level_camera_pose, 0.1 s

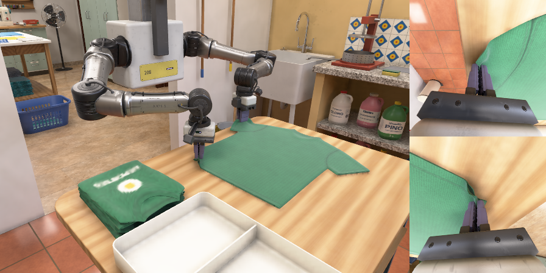R -11 455 862, 0 100 0, -99 0 11, 4. L 165 449 1166, 0 100 0, 56 0 -83, 4. Base. Camera 482, 1 42 91, 100 -1 0
R497614465500600500401500511004 L541612541500600500556500417004 B500500500

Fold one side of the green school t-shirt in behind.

R494614469500600500401500511006 L538612545500600500556500417006
